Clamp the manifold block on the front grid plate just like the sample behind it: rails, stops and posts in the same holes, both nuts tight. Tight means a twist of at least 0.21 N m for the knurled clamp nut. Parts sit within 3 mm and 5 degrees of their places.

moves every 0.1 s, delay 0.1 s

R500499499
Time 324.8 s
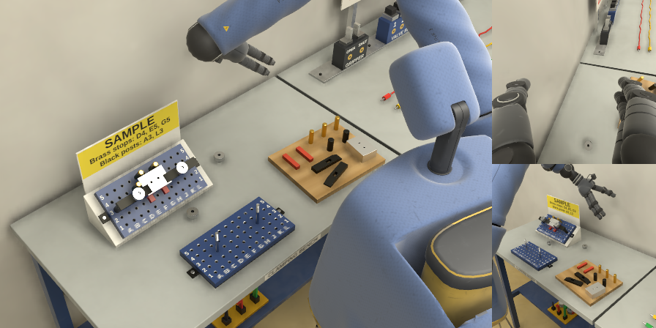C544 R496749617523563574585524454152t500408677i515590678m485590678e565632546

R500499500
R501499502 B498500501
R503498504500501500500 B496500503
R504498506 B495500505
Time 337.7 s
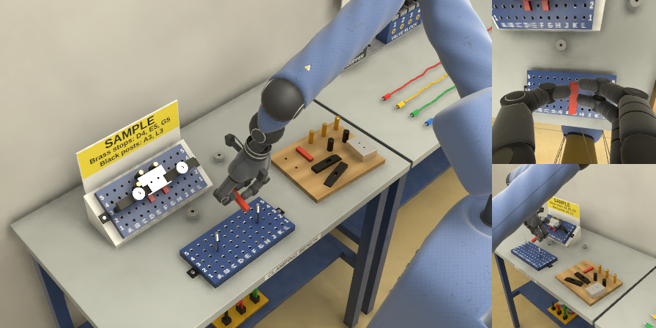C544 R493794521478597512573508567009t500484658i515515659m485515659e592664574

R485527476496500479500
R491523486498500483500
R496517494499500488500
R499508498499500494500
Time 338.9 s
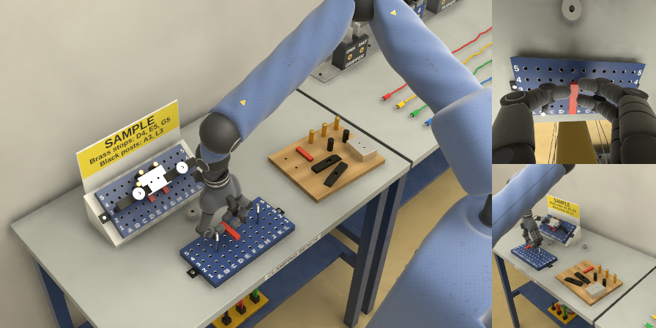C544 R488810513509599507572489568009t500484658i515515659m485515659e562675561

R502508498
R501507497
R500504498
hold
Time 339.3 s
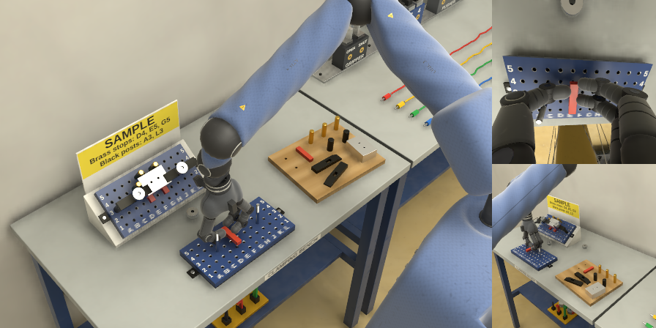C544 R489814512509599507572489568009t500484658i515515660m485515660e561678562

R500499499
R500499498
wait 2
R500499499499500501500
R500498499497500502500
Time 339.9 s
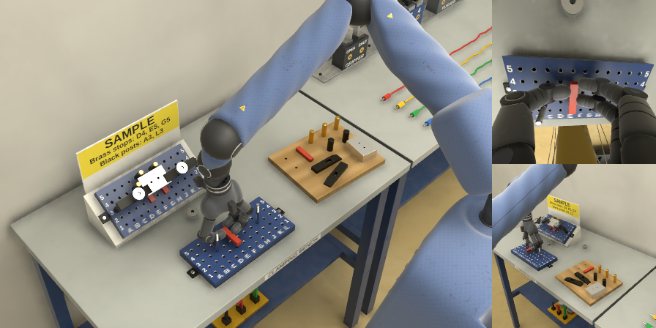C544 R489814512509599507572489568009t500484658i515515660m485515660e561678562

R500498499497500502500
R500499499497500502500
hold
hold
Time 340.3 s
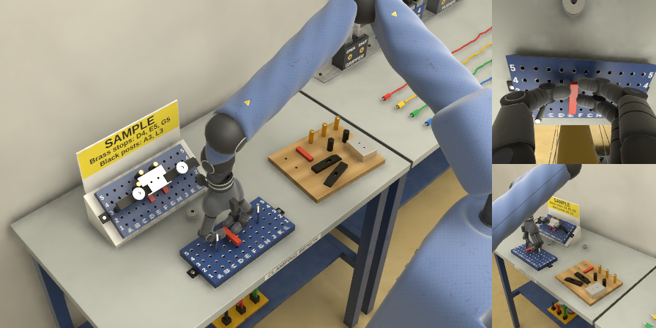C544 R489814512506600502573494569009t500484658i515515660m485515660e564679565

hold
hold
R500499499503500498500
R500499499505500496500
R500500498
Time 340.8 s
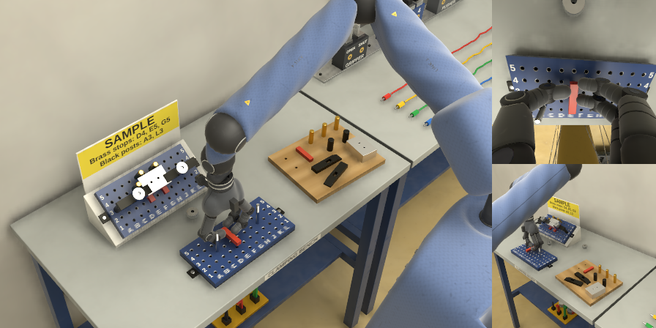C544 R489814512507600503573493568009t500484658i515515660m485515660e563679565

R500501498501500498500
R500503499
R500505499
hold
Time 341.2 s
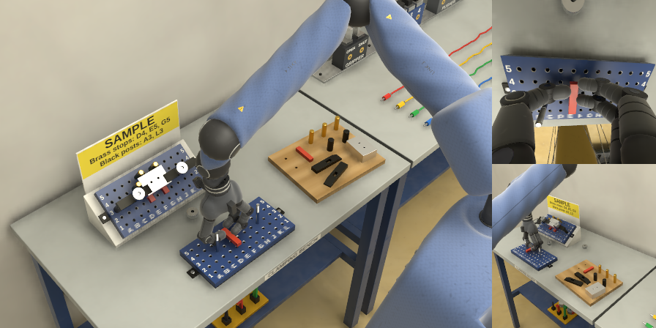C544 R489815512510599506572488568009t500484658i515515660m485515660e560679562

hold
hold
R500503498e498500498
R500506499t500505498i500495498m500495498e497503499
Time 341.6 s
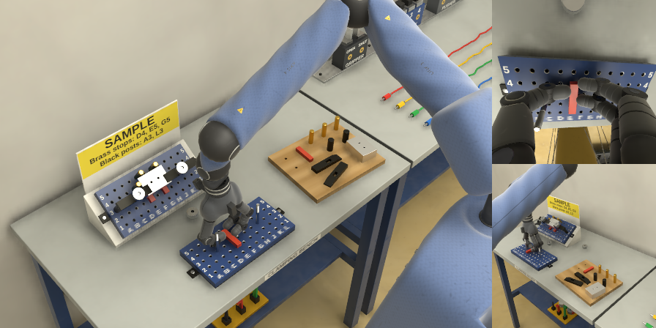C544 R489816512510599506572488568009t500484658i515515660m485515660e560680562

Rt500502499i500498499m500498499
R500500499t500499500i500501500m500501500
Rt500498500i500502500m500502500
Rt500497500i500503500m500503500
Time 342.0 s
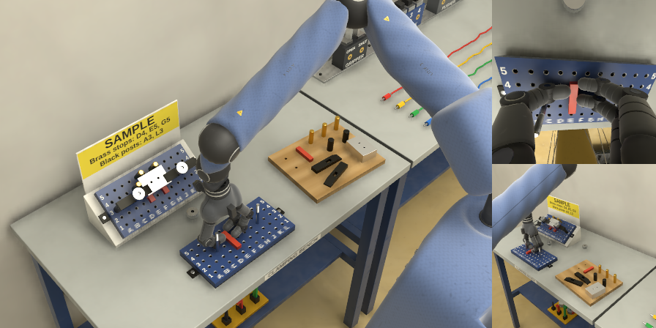C544 R489817512510599506572488568011t500482659i515516660m485516660e559680561

Rt500497500i500503500m500503500
Rt500497500
Rt500497500
R500497499
R500486499
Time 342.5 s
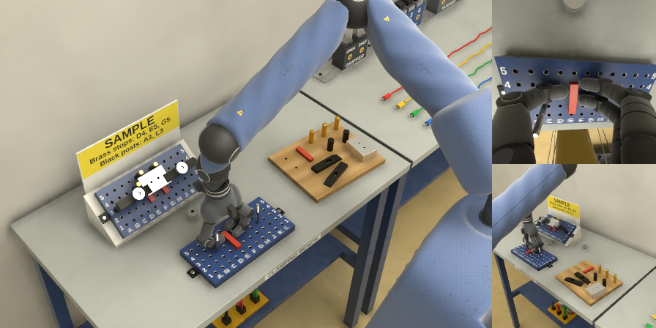C544 R489817512510599506572488568018t500479658i515519660m485519660e559680562

R500473499
R501459499501500502500i500501500m500501500
R503452500501500505500
R510460509502500513500
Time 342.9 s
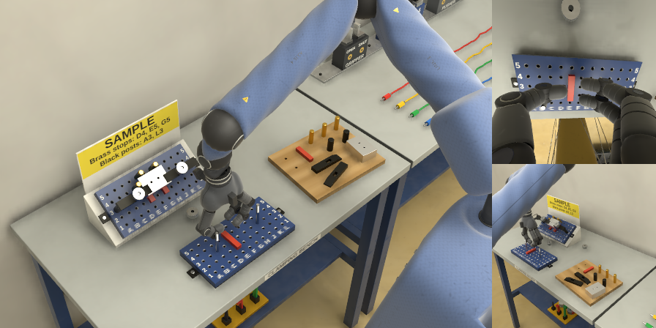C544 R489805512508599507572490568019t500478658i515520660m485520660e563673561

R517473519504500520500t500501500
R525484527505500524500e567492538
R529489532505500524500t500500501e572498538
R534492538506501522500e573504536
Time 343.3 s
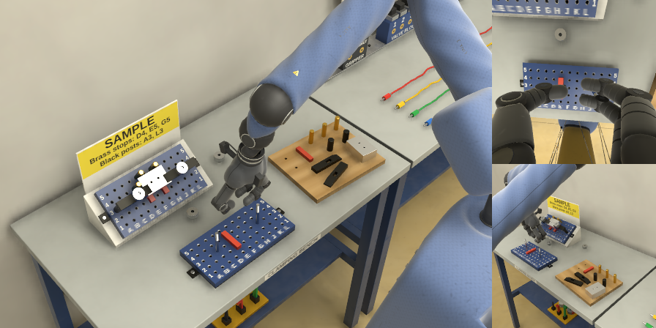C544 R496794522479597513573507568019t500479658i515520660m485520660e586665572

R537494543507502518500e571509533
R538496546507503510500e564510527
R538498547505503503500e558509519
R537499547504503498500e554507515
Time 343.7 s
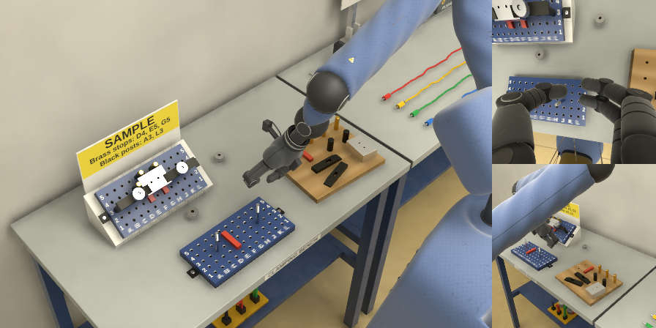C544 R512792540459589522572516567020t500478659i515520660m485520660e615667585

R537499547504503497500e552508512
R538501547504504495500e549509510
R537503547502504493500e543510507
R535506546498504487500e533507505
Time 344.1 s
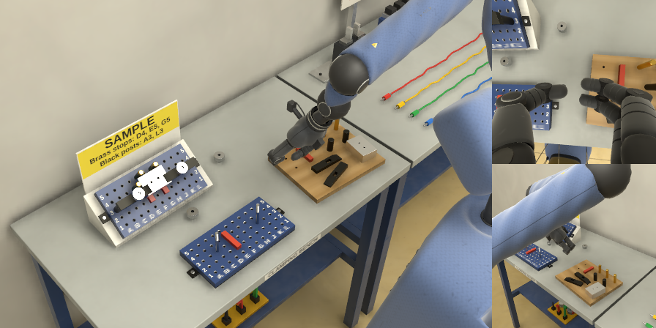C544 R528793561465589528576510565020t500478659i515520660m485520660e638670590

R532509545494504481500e516504503
R526514539490503478500e499506503
R521518532488503478500e485508504
R514525521488502481500e474513506
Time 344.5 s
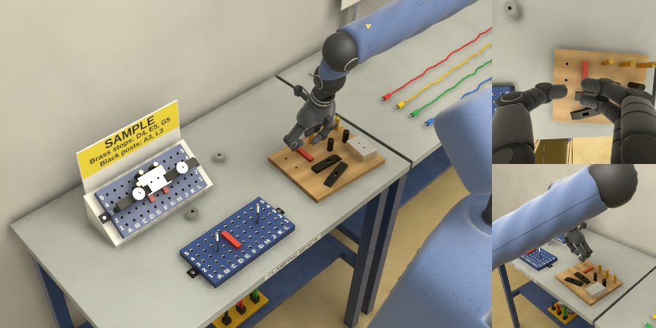C544 R542798579490598518579497561020t500478659i515520660m485520660e647673591

R507529511490502485500e469516507
R502529503495501491500e473516506
R500522500
R500511499500500499500
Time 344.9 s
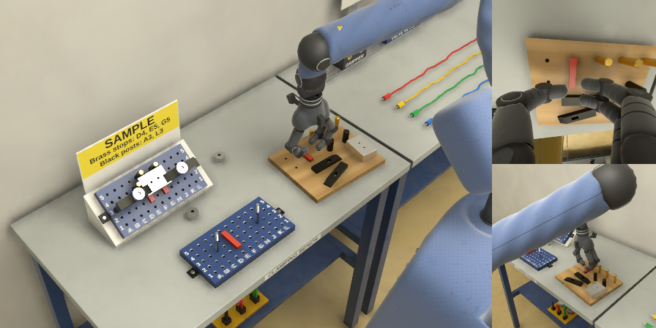C544 R545810584508600506579490560020t500478659i515520660m485520660e637678594

R501503498
hold
hold
hold
hold
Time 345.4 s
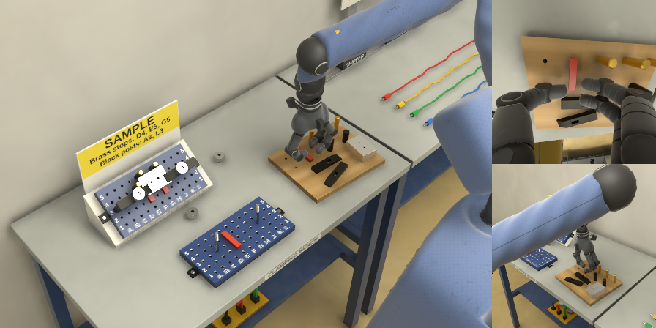C544 R546812584508599506579490560020t500478659i515520660m485520660e635680594

R499504500
R499510500
R499513500
R499511499t500505500i500496500m500496500
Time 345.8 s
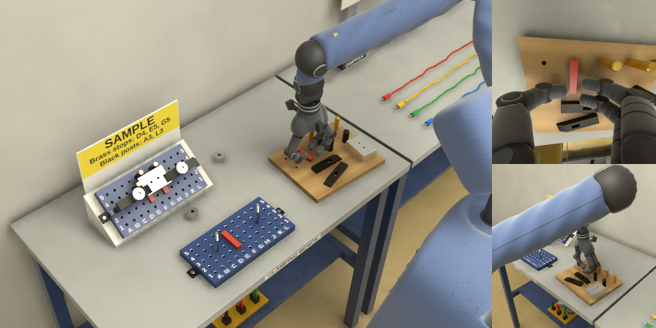C544 R545816584508599506579490560020t500478659i515520660m485520660e635682595

R500506499i500495500m500495500
R500502498t500505500i500495500m500495500
Rt500504500i500495500m500495500
Rt500499499i500500499m500499499
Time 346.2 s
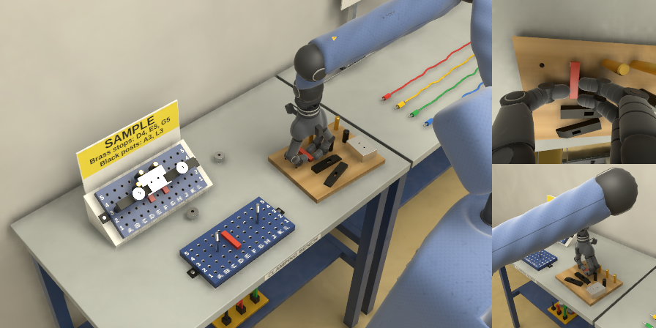C544 R545818585508599506579490560011t500482659i515516660m485516661e634684596

Rt500501498i500498498m500497498
Rt500505496i500496497m500495497
Rt500507496i500494497m500494497
Ri500495498
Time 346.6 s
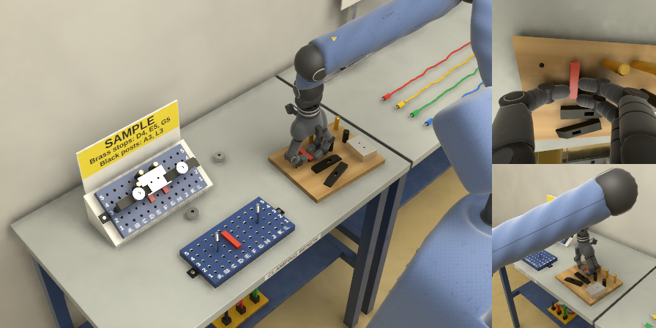C544 R545819584508599506579490560010t500483658i515515659m485515660e634684596

Ri500494498
Rt500507497
R500498499m500494498
R500497499
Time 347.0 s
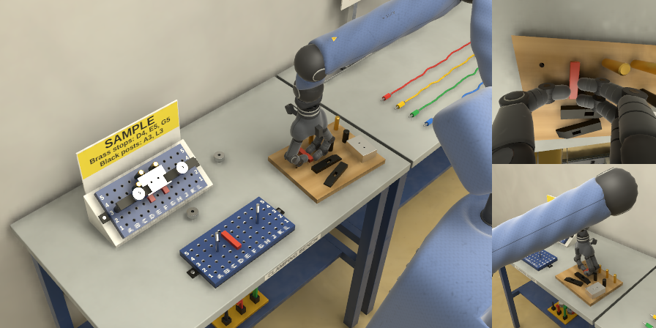C544 R545818584508599506579490560009t500483658i515515659m485515659e634684596

R500495499
R499492499
R499490498
R500487498
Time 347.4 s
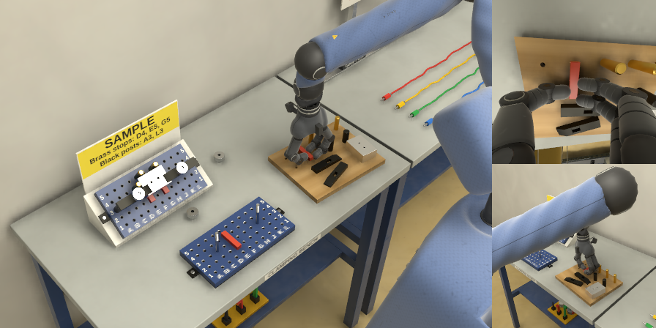C544 R545816585508599506579490560009t500483658i515515660m485515660e634683596

R500483499
R500476499e505487495
R500470498501501501500e509484493
R499466495505506507500e522485494
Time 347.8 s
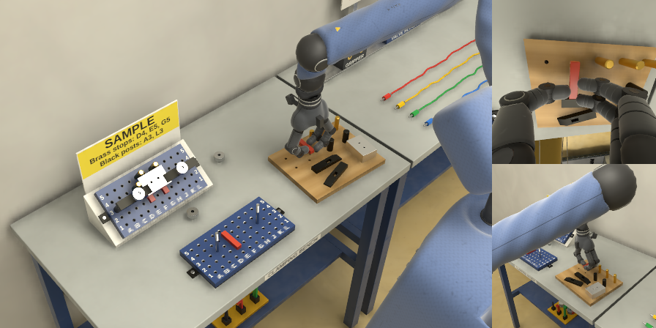C544 R545809585508600506579490560009t500483658i515515660m485515660e636679594

R497466492508513513500
R493469486508519517500
R488476479507523519500
R484482475505526520500
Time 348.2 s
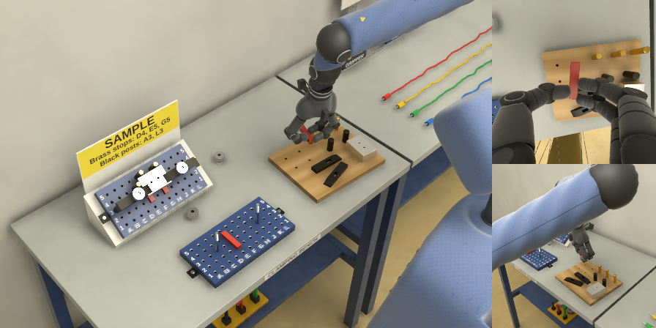C544 R543796581491598517591502541009t500483658i515515660m485515660e647674592

R481486472502529520500e506501501
R481490471497531520500e498500499
R480492470494533519500
R480493470490534516500
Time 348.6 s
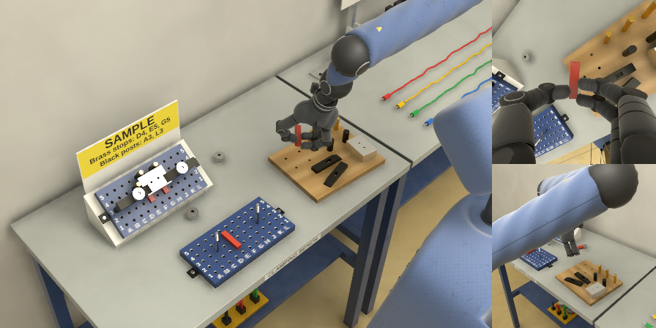C544 R534790570472593526596529499009t500483658i515515660m485515660e649672591

R480495470487535514500
R480497472485536513500e479501500
R480497472484536512500e478500499
R480497472484535511500e477501498
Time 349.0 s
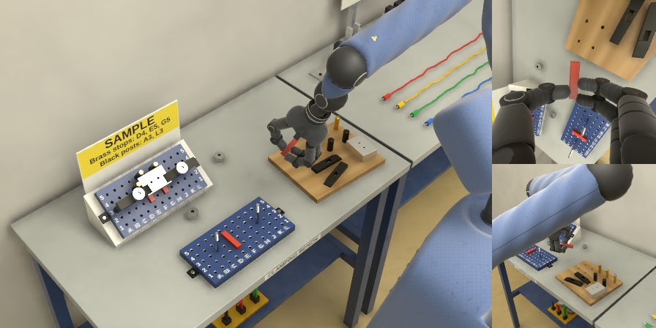C544 R525789558467591525573541446009t500483658i515515660m485515660e639672591

R480498471484535511500e476503498
R480499472484536511500e476504499
R480499472483536510500e475505498
R480500471482536508500e474505498
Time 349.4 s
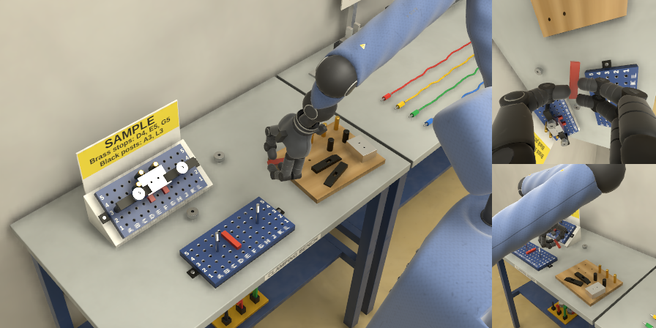C544 R517789546465591522527533410009t500483658i515515660m485515660e627671589

R479501470482535507500e473506497
R478501470482534504500
R478502470481533500500
R477503471480532496500
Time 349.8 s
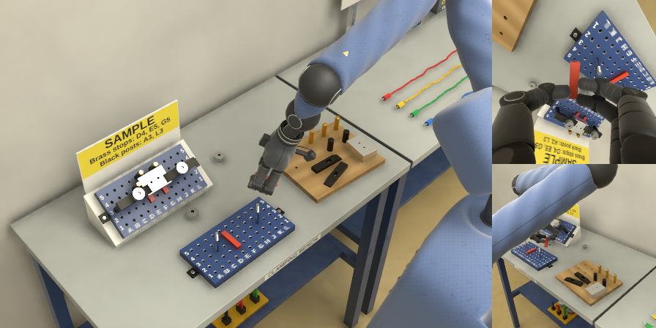C544 R508789534467593516475508403009t500483658i515515660m485515660e614672587

R477505472481530492500e466513496
R478509473482527488500e462515494
R479515474484523487500e462521495
R486528482489516489500
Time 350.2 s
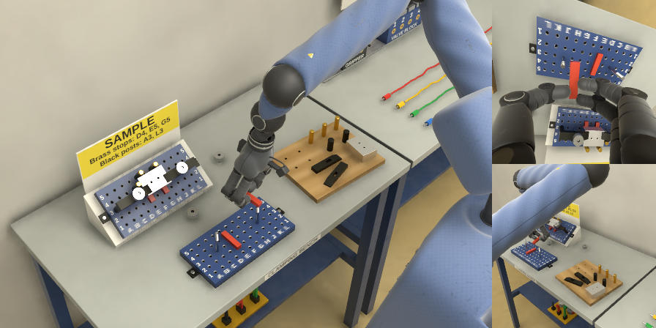C544 R498793522484599500436490423009t500483658i515515660m485515660e598677584

R494537492494509493500
R499536497
R500529498
R501520498e497514504
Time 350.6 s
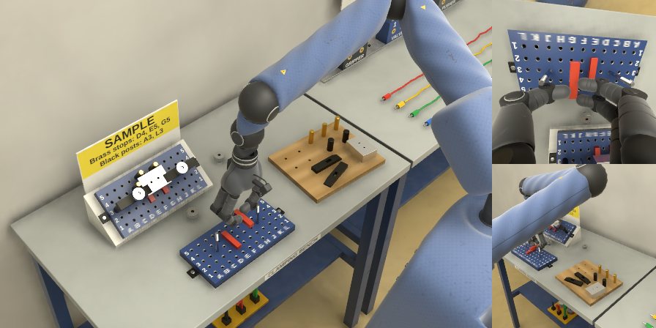C544 R496808519493600494427490433009t500483658i515515660m485515660e587688584

R500513498e498508502
R500505499500500500500
R500501499
hold
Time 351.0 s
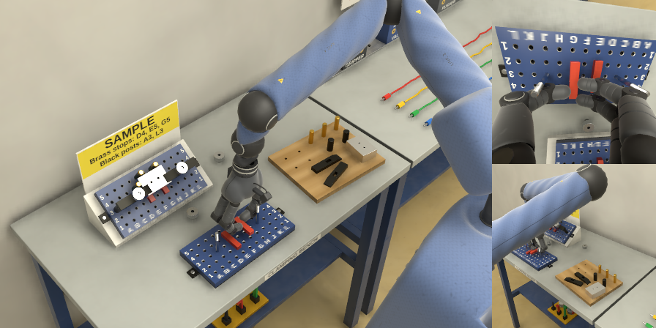C544 R496813519493600494427490432009t500483658i515515660m485515660e585692585

R500499499
hold
R501501499499500501500
R502503499499500502500
R501502499499500502500
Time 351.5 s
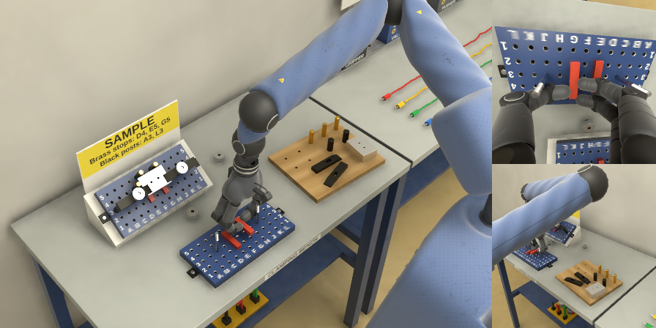C544 R496814519492599493427489433009t500483658i515515660m485515660e586693586

hold
hold
hold
R500498499501500499500t500506497i500494497m500494496
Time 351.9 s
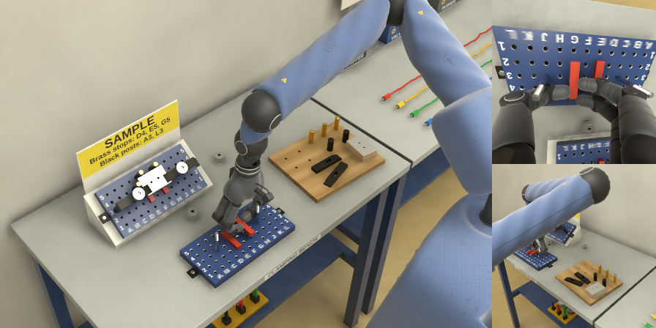C544 R496814519490599492427487433009t500483658i515515660m485515660e587694587

R500498498501500498500
R500500498
R500502498
R500504499
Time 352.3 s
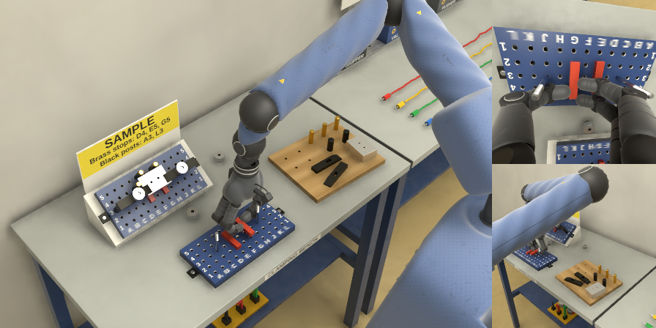C544 R497814519492599493427489432009t500483658i515514659m485514659e586693586

R500505499
hold
hold
hold
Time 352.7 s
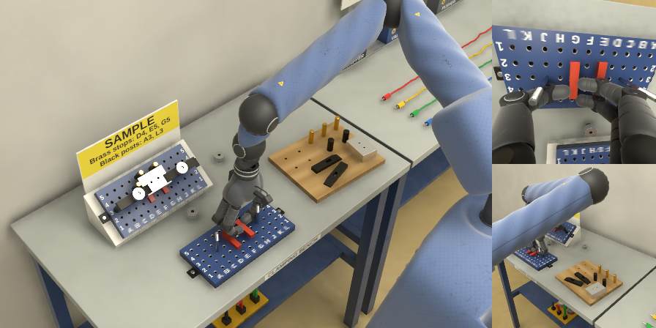C544 R497816519492599493427489432009t500483658i515514659m485514659e586695586

R500502498
R500505498t500505498i500495498m500495498
Rt500502499i500498499m500498499
Rt500499500i500501500m500501500
R500499499t500498500i500502500m500502500
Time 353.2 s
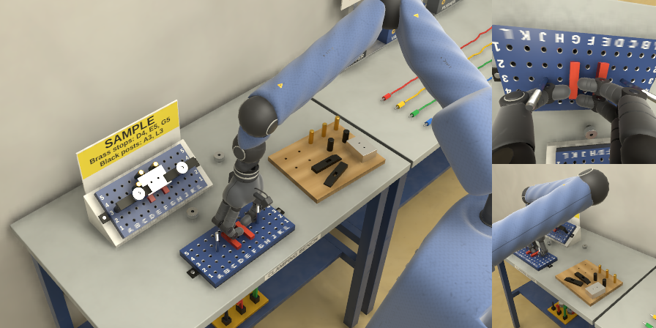C544 R497818519492599493427489432009t500483658i515514660m485515659e585696586

Rt500497500i500503500m500503500
Rt500497500i500503500m500503500
hold
Rt500498500i500502500
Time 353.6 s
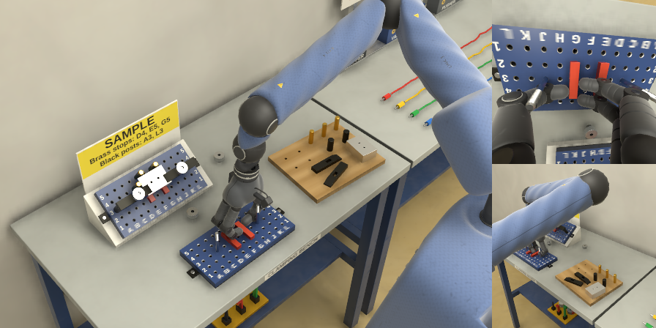C544 R497817519492599493427489432015t500480658i515517660m485517660e585696587

R500498498i500502500
R500492498
R500483499t500499500
R500474499i500499500e506483497
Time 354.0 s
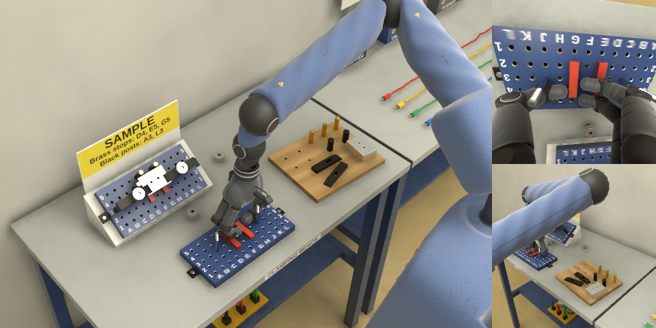C544 R497816519492599493427489432019t500478658i515519660m485519660e586695586

R500468498i500499500e507479495
R500466498e508480496
R500466499e508482496
R500467499t500501500e508482496
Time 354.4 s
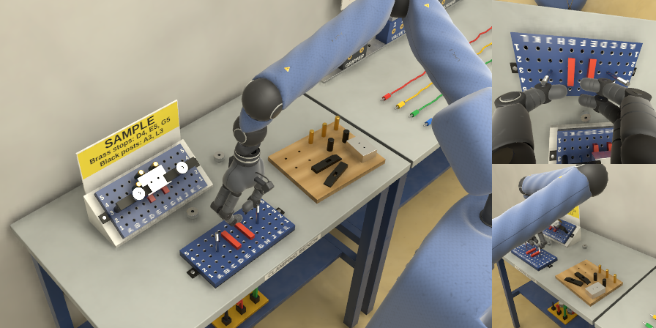C544 R497803519492599493427489432019t500477658i515519660m485519660e589687585

R499469499i500501500m500501500
R500480499
R500492499
hold
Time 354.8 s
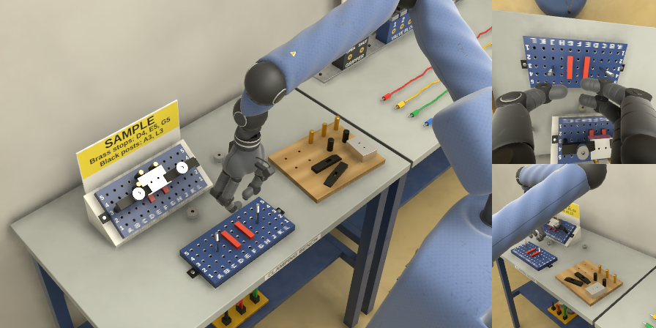C544 R497792519492599493427489432019t500478658i515519660m485519660e592680583

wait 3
R500499498
R500499498
hold
hold
Rt500497503i500503503m500503503
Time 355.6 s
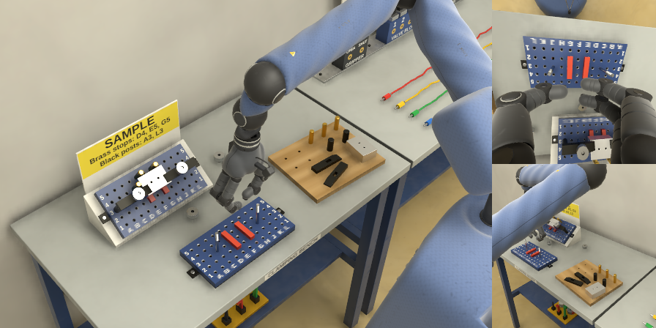C544 R497793519492599493427489433019t500478658i515520660m485520660e592680583

Rt500483515i500518514m500518514
Rt500459522i500543521m500543521
Rt500442515i500557515m500557515
Rt500450504i500550504m500550504
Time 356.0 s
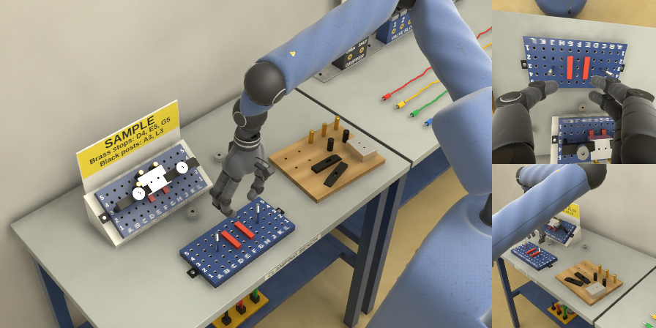C544 R497793519492599493427489433077t500450678i515549679m485549679e592680583

Rt500471497
Rt500487496i500513497m500513497
Rt500495498
hold
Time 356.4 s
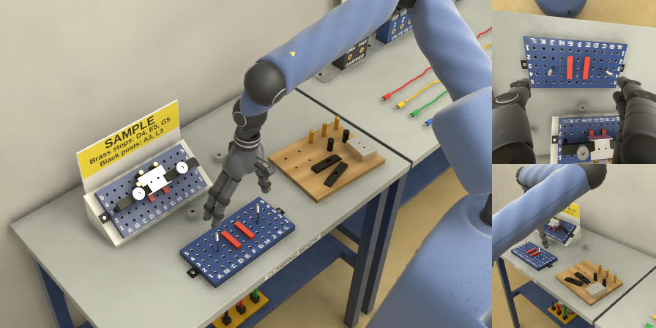C544 R497793519492599493427489433152t500409677i515589679m485589679e592680583

R503495502502500502500t500508500i500492500m500492500
R508488507504500506500t500513500i500488500m500489500
R516484517507501510500t500511500i500489500m500489500
R526485529511502514500t500509499i500490499m500490499e551489513
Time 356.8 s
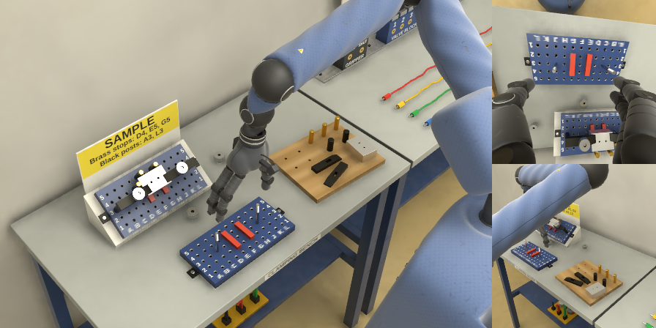C544 R499790521486599497428488432139t500419677i515579679m485580679e595678584

R532488539514503515500t500507500i500489500m500490500e558491515
R535491542514503514500t500506500i500489500m500489500e558496514
R534494543513503511500t500506500i500488500m500489500e554501513
R533497544512503507500t500507500i500489500m500489500e550504511
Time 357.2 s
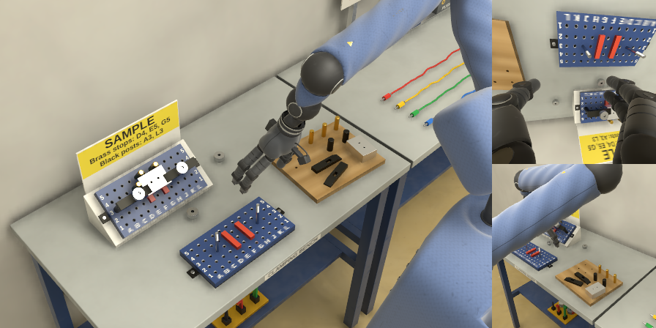C544 R512785539466593515428485432117t500427677i515567678m485567678e618675589

R533497544509503503500t500508500i500489500m500489500e549506509
R533498544507503500500t500508500i500488500m500489500e549508508
R534498545505504498500t500508500i500488500m500489500e548509507
R534499545504504497500t500509500i500488500m500488500e548511506
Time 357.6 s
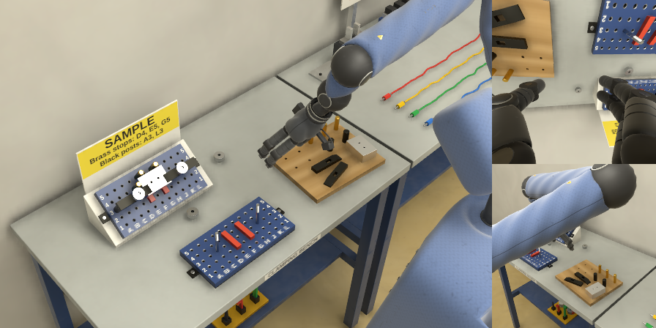C544 R526784558463589527426490434094t500437677i515552678m485554678e640676593

R533498544504503497500t500509500i500488500m500488500e546512504
R533500545504503497500t500509500i500488500m500488500e544514502
R533500545503504496500t500509500i500488500m500488500e544515502
R533502545502504496500t500511500i500488500m500488500e542517501
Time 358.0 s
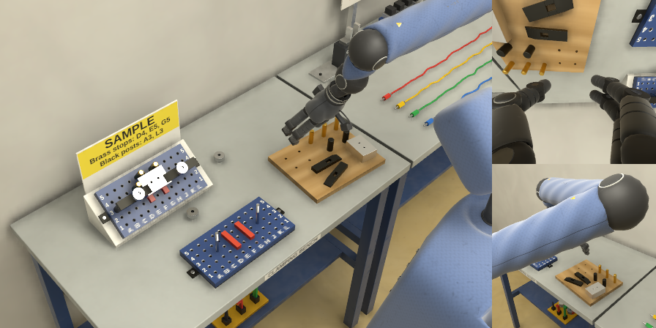C544 R541785578468589533423496437069t500448677i515538678m485540678e660681594

R533503545499503495500t500512500i500487500m500487500e540517499
R533504545495502493500t500512500i500487500m500487500e537507495
R532507546490502491500t500512500i500494500m500494500e530501493
R531509545485502490500t500513500i500495500m500494500e521506497
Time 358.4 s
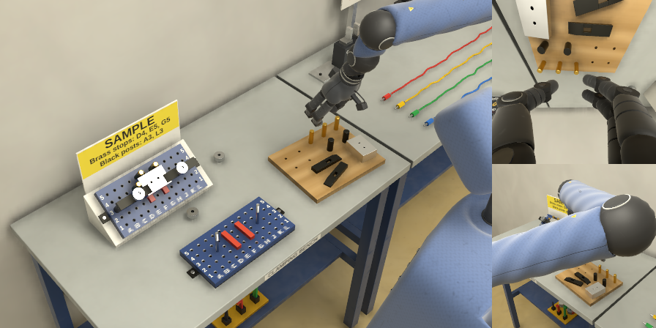C544 R556787598477593529420499440040t500462677i515523678m485525679e677686594

R527514541482501491500t500513500e511514502
R523519535482500492500t500502499i500497499m500497499e501514505
R517521525484500493500t500504498i500495498m500494498e492514507
R508518512488500495500t500502500i500499500m500499500e488513508
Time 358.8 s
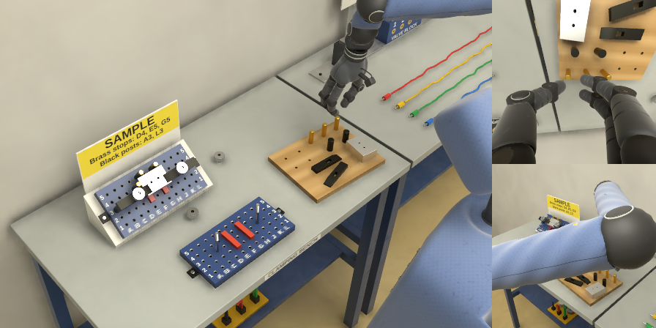C544 R567794615489599504419493441025t500473677i515520678m485520678e682690593

R502512504493500497500t500508499i500497499m500496499e489508506
R500505499t500511497i500495498m500494498
Rt500502500i500502500m500502500
Ri500504501m500504501
